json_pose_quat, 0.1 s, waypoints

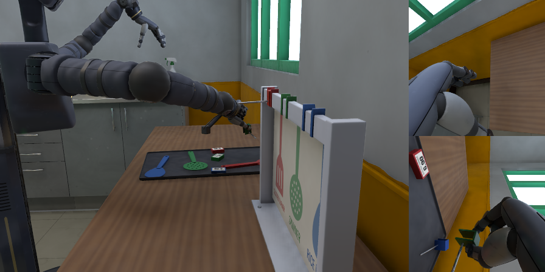R 696 -242 127, 79 1 -62, 15 97 21, 6, tips 15 32 124, 17 60 126, 6 45 63, -10 43 56, -22 41 51. L 527 307 438, 0 0 -100, -100 0 0, 96, tips 15 12 123, 21 -106 124, 4 -106 125, -13 -107 122, -28 -104 102. Base. Camera 59 -1209 377, 42 87 -24, 90 -44 -3
{"right": {"position": [0.696, -0.242, 0.127], "rotation": [0.432, 0.115, 0.892, 0.064], "gripper": 0.006, "thumb": [0.015, 0.032, 0.124], "index": [0.017, 0.060, 0.126], "middle": [0.006, 0.045, 0.063], "ring": [-0.010, 0.043, 0.056], "little": [-0.022, 0.041, 0.051]}, "left": {"position": [0.527, 0.307, 0.438], "rotation": [0.001, 0.707, -0.707, 0.000], "gripper": 0.096, "thumb": [0.015, 0.012, 0.123], "index": [0.021, -0.106, 0.124], "middle": [0.004, -0.106, 0.125], "ring": [-0.013, -0.107, 0.122], "little": [-0.028, -0.104, 0.102]}, "base": [0.000, 0.000, 0.000]}

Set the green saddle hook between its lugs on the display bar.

{"right": {"position": [0.648, -0.282, 0.176], "rotation": [0.506, 0.263, 0.821, 0.021], "gripper": 0.000, "thumb": [0.018, 0.048, 0.119], "index": [0.019, 0.045, 0.121], "little": [-0.021, 0.040, 0.052]}, "left": {"position": [0.527, 0.308, 0.438]}, "base": [0.000, 0.000, -0.001]}
